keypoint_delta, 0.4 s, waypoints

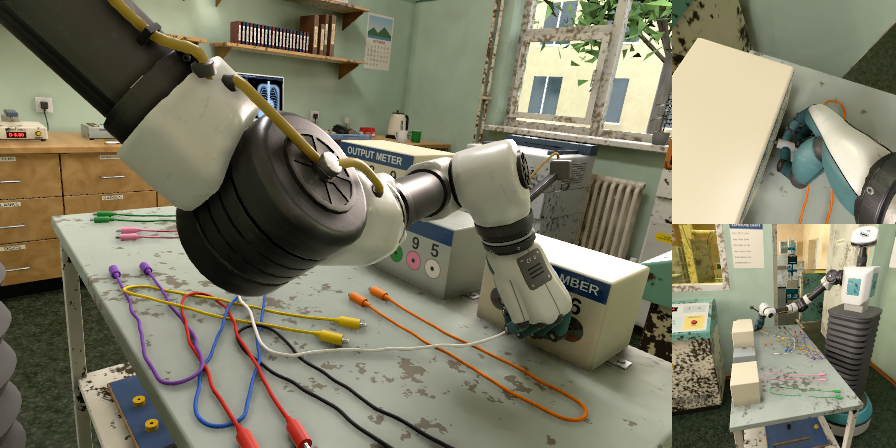R 273 276 558, 11 82 56, 53 43 -73, 1, tips 14 36 106, 19 57 108, 6 46 62, -10 43 56, -22 42 51. Base. Camera 1109, 2 27 96, 100 -8 0

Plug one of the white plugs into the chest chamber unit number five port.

R506497509506504494500500499t506523484i505477482m500500499r500500500l500500500 B500500500
